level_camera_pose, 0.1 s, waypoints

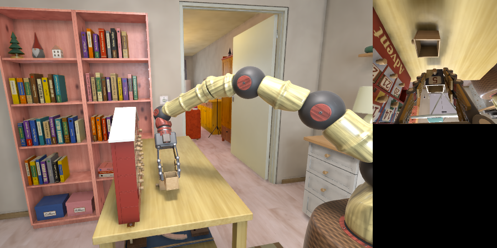R -75 360 758, 14 82 -55, 97 -1 23, 49. Base. Camera 448, 0 19 98, 100 2 0
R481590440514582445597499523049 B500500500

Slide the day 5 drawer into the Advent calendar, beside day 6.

R479576448484579440596499472043
